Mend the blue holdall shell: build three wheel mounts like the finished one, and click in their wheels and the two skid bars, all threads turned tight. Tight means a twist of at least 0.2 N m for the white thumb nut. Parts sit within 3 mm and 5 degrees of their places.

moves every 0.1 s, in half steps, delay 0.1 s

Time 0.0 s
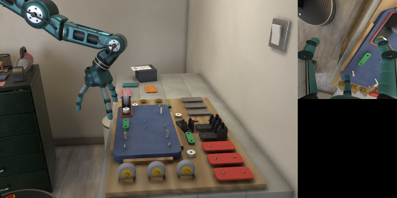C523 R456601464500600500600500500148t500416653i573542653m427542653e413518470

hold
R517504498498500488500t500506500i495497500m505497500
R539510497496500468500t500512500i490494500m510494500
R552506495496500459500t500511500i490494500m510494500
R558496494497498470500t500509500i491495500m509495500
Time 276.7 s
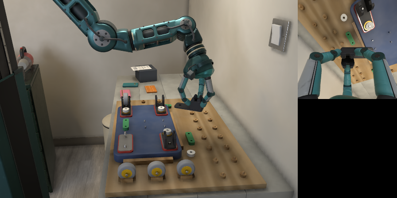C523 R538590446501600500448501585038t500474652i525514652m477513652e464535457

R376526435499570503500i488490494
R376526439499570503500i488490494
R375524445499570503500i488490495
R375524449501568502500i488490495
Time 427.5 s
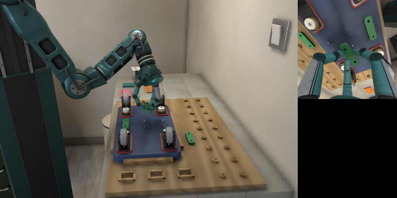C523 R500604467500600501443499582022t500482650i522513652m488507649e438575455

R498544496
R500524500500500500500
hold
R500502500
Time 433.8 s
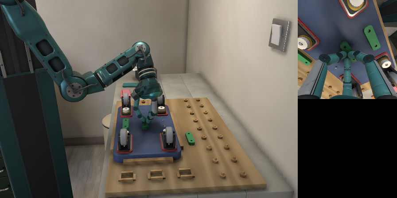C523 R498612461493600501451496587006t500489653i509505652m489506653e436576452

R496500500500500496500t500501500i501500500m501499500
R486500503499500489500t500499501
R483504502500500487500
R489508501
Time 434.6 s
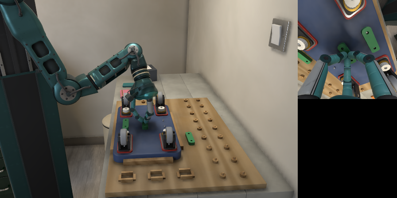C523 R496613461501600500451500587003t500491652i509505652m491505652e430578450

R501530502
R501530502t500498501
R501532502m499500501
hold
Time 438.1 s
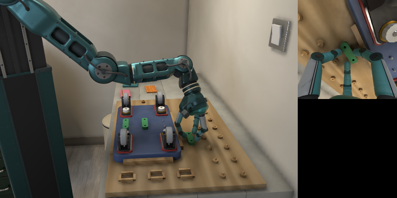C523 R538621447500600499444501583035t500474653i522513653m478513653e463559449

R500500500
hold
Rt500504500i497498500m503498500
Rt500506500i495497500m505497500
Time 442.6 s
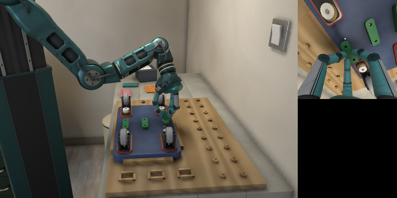C523 R518609466495600499445498583015t500488652i518511653m488507651e450568457

R515502503
R509500509
hold
hold
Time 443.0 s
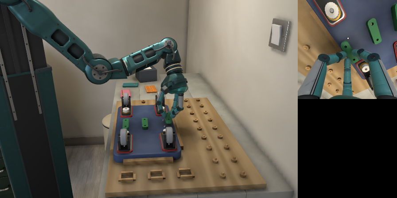C523 R520610466489599497445496584015t500488652i518511653m488507652e456563459

hold
hold
hold
hold
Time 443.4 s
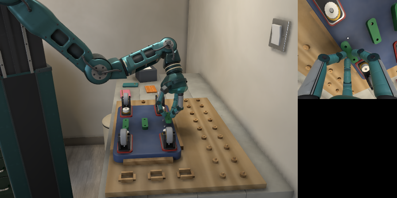C523 R520610466489599497445496584015t500488652i518511653m488507652e456563459

R488504491
R479506482502500499500
R481506481
R486504487
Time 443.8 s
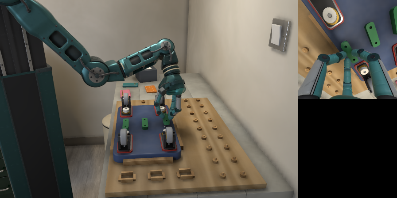C523 R517611464490599498445496584015t500488652i518511653m488507652e454565457

R493508495
R497510499
R500510500
R500510500
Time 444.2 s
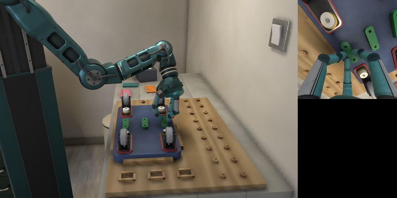C523 R516612463490599498445496584015t500488652i518511653m488507652e452567456

R500510500
R500508500
hold
Rt500501499i493496497m503498498
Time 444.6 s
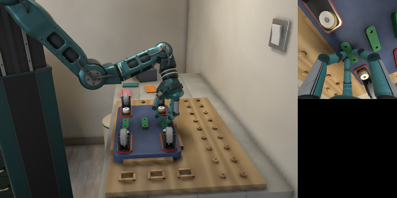C523 R516613463490599498445496584015t500488652i519511653m488507652e452567456

Rt500502499i492495497m504498498
Ri491495496
R500504500502500499500i492495496
Rt500499500i494496497m502499499
Rt500494500i497498498m497502500
Rt500490501i500500499m494504501
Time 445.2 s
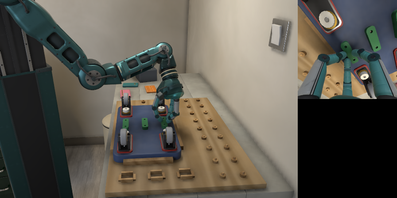C523 R516614463490599499445495584015t500488651i519511653m488507652e452567456

Rm493504501
hold
hold
R500500500
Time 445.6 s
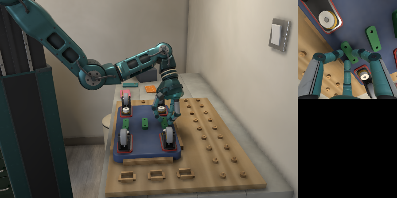C523 R516614463490599499445495584026t500479652i519511652m482511652e451567456

R500496500i500500501
R500494500
R500492500
R500492500
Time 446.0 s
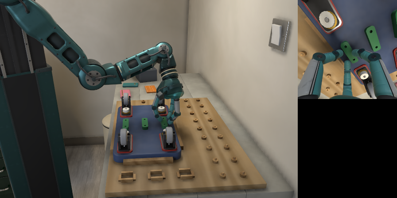C523 R516613463490599499445495584027t500479652i519511653m481511652e451567456

R500494500
hold
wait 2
Rt500505500i495497499m504498500
hold
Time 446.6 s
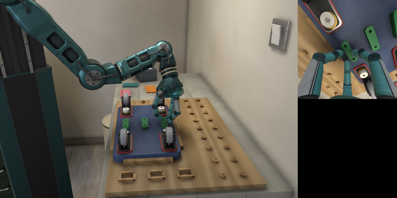C523 R516612463490599499445495584027t500479652i519511653m481511652e452567456

Rt500505500i495497500m504498500
Rt500505500i496498500m504497500
Rt500504500i496498500m504497500
Rt500505500i496497500m504497500
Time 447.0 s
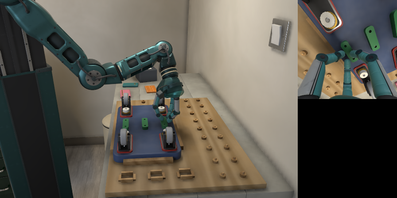C523 R516612463490599499445495584016t500485652i514508653m485509653e452567456

Rm505497500
Rt500506497i492495495m509495495
Rt500501500i499499500m502499500
hold
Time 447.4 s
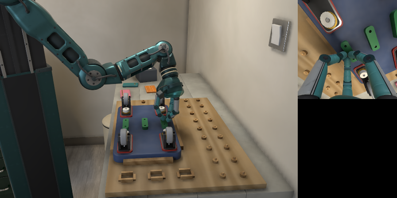C523 R516612463490599499445495584003t500490652i508505652m491505652e452567456

R495500498500500496500
R483500498500500484500
R478504498501500481500
R486508499
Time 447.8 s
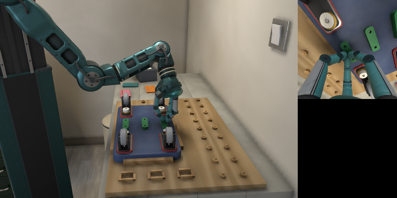C523 R515612463495600499445498584004t500490652i509505653m491505653e448569455

R497512499501500497500
R500516500
R500522500
R500526500
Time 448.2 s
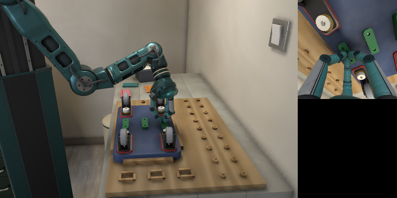C523 R513613463500600500445500584004t500490652i509505652m491505652e445572454

R500530500
R500530500
R500532500t500499501
hold
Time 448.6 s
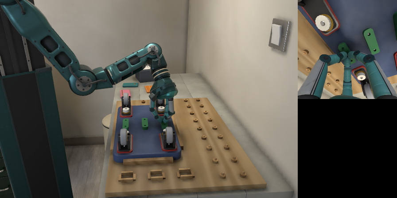C523 R513613463501600500445501584004t500490652i509505652m491505652e444572454

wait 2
R500520500t500491501i506503501m494504501
R500510500t500484501i512507501m487507501
R500500500t500476501i519511501m480512501
R499488498t500470501i526515501m474515501
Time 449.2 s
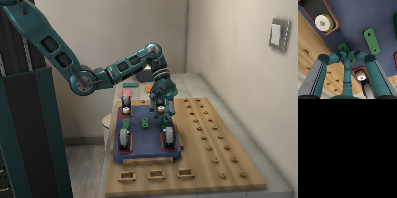C523 R514613463500600500445500584009t500486651i511506651m489506651e444572454

R499478498t500469498m472516498
R503468501t500484499i512507500m483510499
R515448506t500497500m495503500
R529426512t500505501m502499501
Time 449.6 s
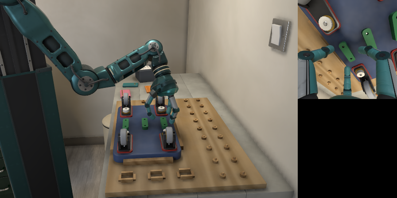C523 R514609463500600500445500584074t500451651i535520652m460523651e446571454

R546408518t500505501m504498501
R554400521
R554404521
R548418517
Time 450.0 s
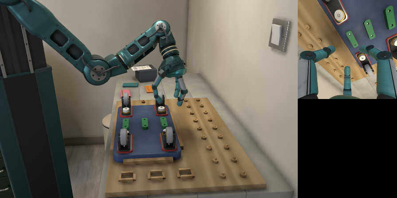C523 R522591466500600500445500584071t500456652i537522653m462522652e457562459

R533444511
R519470506
R508490502
hold
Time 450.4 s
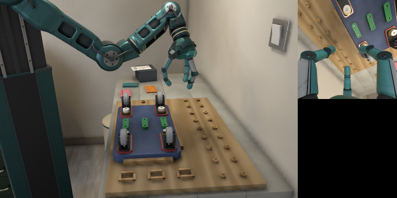C523 R529579469499600500445500584070t500457652i538522653m462522652e466552462

hold
hold
hold
hold
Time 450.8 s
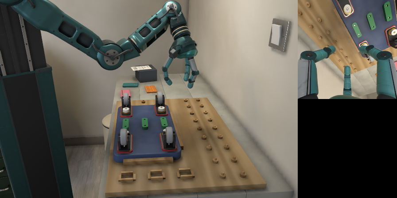C523 R530579469499600500445500584070t500457652i538522653m462522652e466552463

hold
hold
hold
hold
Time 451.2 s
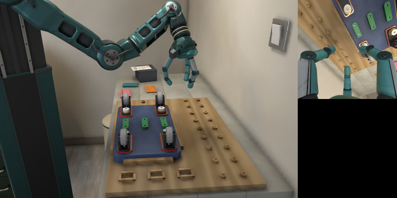C523 R530579469500600500445500584070t500457652i538522653m462522652e466552462

done
